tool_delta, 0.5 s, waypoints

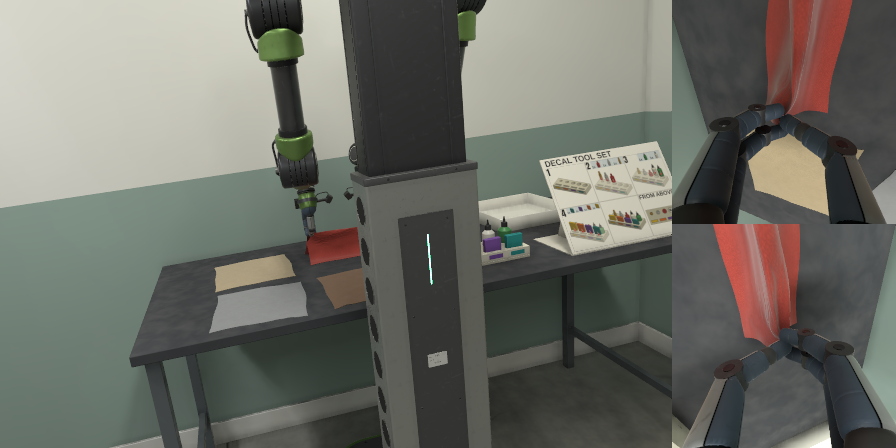R 66 432 1667, -5 96 29, -16 -30 94, 0, tips 0 0 140, 12 3 143, -12 7 145. L -138 434 1631, -5 96 28, 16 29 -94, 0, tips 0 4 141, 12 -8 144, -12 -1 142. Base. Camera 1331, -3 25 97, 99 12 0

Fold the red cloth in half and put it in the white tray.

R497515462479500500500t500513492i500489494m500484492 L503485463522501501500t500484491i500516493m500508495 B500500500
